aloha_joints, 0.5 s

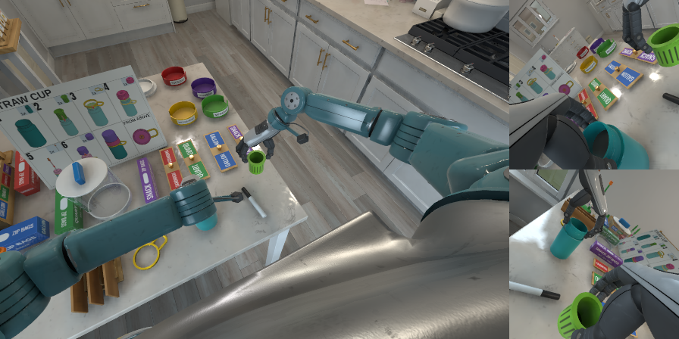R joints 42 45 -54 80 88 -57 -55, 468 -239 1010, 0 0 -100, 34 94 0, 56, tips 15 11 125, 21 82 126, 4 82 125. L joints 53 8 -91 94 14 -88 90, 402 -28 1004, 0 3 -100, -100 -1 0, 54, tips 16 -12 124, 20 -81 125, 4 -82 125. Torso joints 522. Base. Camera 83 -33 1568, 51 -26 -82, -46 -89 0
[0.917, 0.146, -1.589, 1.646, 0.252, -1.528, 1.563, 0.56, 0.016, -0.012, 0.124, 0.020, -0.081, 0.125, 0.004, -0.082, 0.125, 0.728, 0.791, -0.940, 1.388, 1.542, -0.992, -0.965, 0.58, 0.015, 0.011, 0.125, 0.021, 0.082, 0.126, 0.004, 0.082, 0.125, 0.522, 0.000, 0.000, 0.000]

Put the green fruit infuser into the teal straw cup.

[0.911, 0.144, -1.589, 1.637, 0.246, -1.526, 1.568, 0.42, 0.015, -0.015, 0.124, 0.021, -0.079, 0.125, 0.004, -0.081, 0.125, 0.732, 0.794, -0.941, 1.404, 1.536, -0.995, -0.948, 0.54, 0.015, 0.013, 0.125, 0.021, 0.081, 0.126, 0.004, 0.081, 0.125, 0.522, 0.000, 0.000, 0.000]
